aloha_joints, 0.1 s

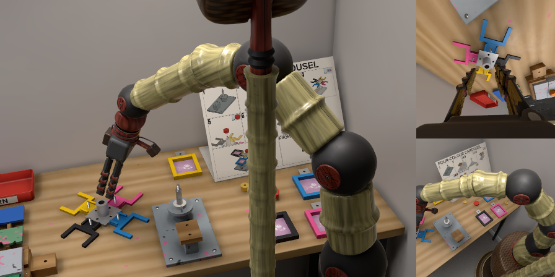R joints -43 10 31 83 14 38 -35, 497 499 113, 14 34 -93, -93 36 -1, 49. Torso joints 121. Camera -799 341 1059, 84 -7 -54, -11 -99 -5
[-0.758, 0.167, 0.539, 1.442, 0.243, 0.658, -0.610, 0.37, 0.121]

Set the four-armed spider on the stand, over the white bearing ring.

[-0.752, 0.209, 0.564, 1.405, 0.356, 0.618, -0.772, 0.37, 0.121]
